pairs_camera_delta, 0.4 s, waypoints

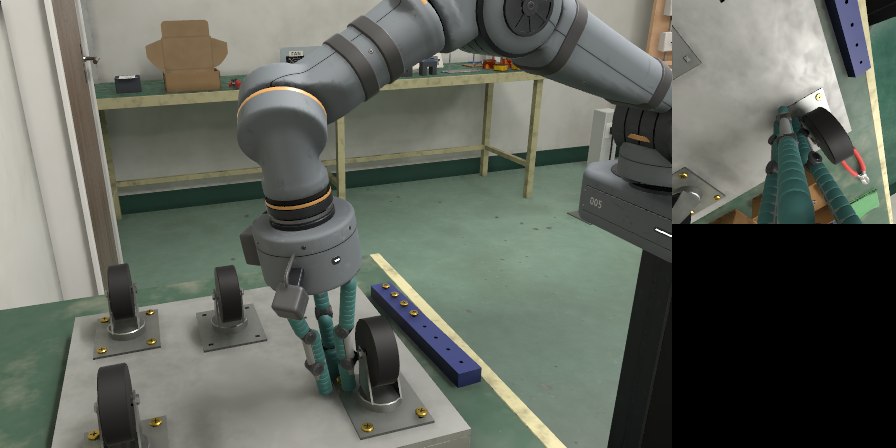R -1 168 649, 16 89 43, 82 -36 44, 14. Base. Camera 1215, -2 -93 -36

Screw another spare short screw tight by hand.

position x=-2 y=-2 z=+5 rotation rx=+1.2 ry=+36.7 rz=+14.5 grip=-14 | base forward=+0 left=+0 turn_left=+0.0
